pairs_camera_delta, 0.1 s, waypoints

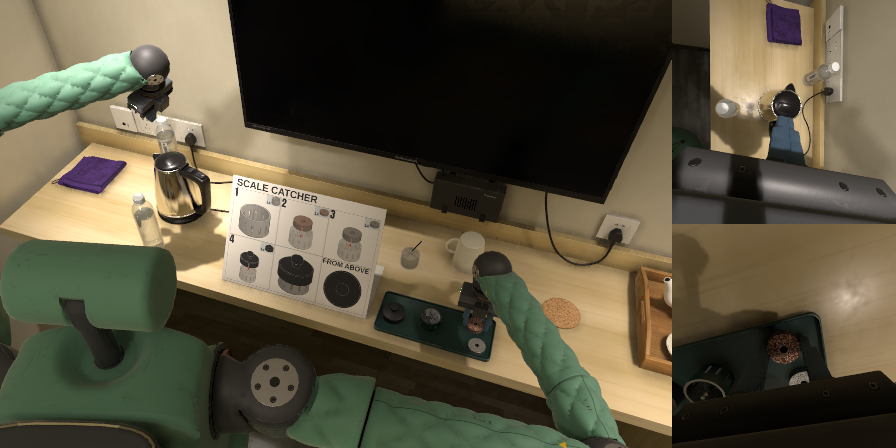R 361 255 1422, 0 71 70, 93 25 -26, 42. L -476 -278 1423, -28 38 88, 51 -72 47, 0. Base. Camera 1205, 0 -71 -70

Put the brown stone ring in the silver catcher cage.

R: position x=-12 y=-32 z=-29 rotation rx=-0.1 ry=+0.1 rz=-0.2 grip=-6 | L: position x=+0 y=+0 z=+0 grip=+1 | base forward=+0 left=+0 turn_left=+0.0
